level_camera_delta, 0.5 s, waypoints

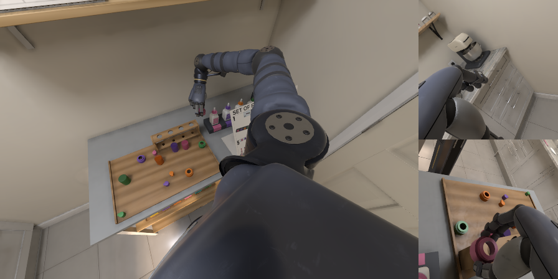R -40 515 542, 0 100 0, -22 0 -98, 34, tips 15 21 124, 23 70 126, 6 70 125, -10 43 56, -22 42 51. L -553 316 -188, -33 94 10, 90 34 -26, 96, tips 15 12 123, 21 -106 124, 4 -106 125, -13 -107 122, -28 -104 102. Base. Head -54 55. Camera 702, 0 82 57, 100 0 0

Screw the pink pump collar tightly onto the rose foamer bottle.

R572528560500501500485t501520495i499490498m500490497r500500500l501499501 L500500500 B500500499 E500500
